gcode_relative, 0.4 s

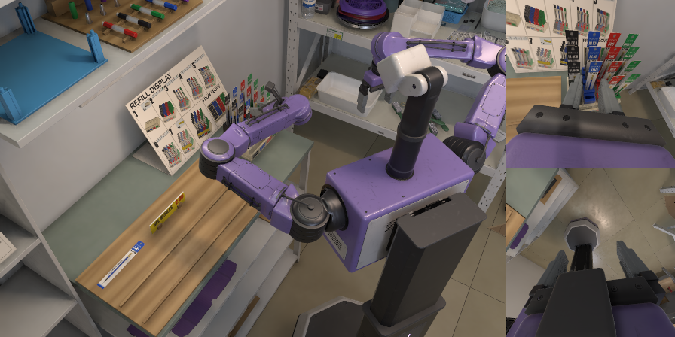R 383 -182 297, 0 0 -100, 0 -100 0, 94. L 611 120 215, 83 26 -50, 29 -96 -2, 32. Base. Camera -520 662 1265, 62 -28 -73, -43 -90 -1

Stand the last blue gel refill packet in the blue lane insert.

T2 G91 G1 X-64.5 Y76.0 Z-22.7 A-3.5 B13.2 C-12.1 S31.7
